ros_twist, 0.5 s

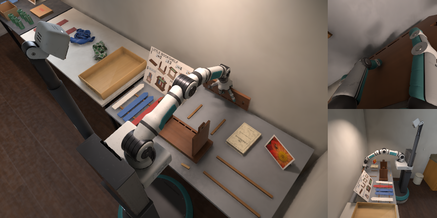R 841 4 133, 28 0 -96, 96 0 28, 13, tips 0 -15 147, 93 -30 143, 7 12 147, -8 12 146, -97 -32 142. Base. Camera -163 -482 1365, 40 46 -79, 67 -74 -9

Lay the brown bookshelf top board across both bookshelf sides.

twist: {linear: {x: -0.057, y: 0.009, z: 0.192}, angular: {x: 0.00, y: -0.44, z: 0.00}}
gripper: {position: 0.000}
thumb: {thumb_x: 0.000, thumb_y: 0.000, thumb_z: 0.000}
index: {index_x: -0.005, index_y: 0.000, index_z: 0.003}
middle: {middle_x: 0.003, middle_y: 0.001, middle_z: 0.002}
ring: {ring_x: -0.004, ring_y: 0.001, ring_z: 0.001}
little: {little_x: 0.000, little_y: 0.000, little_z: 0.000}
cmd_vel: {linear: {x: 0.000, y: 0.000}, angular: {z: 0.000}}
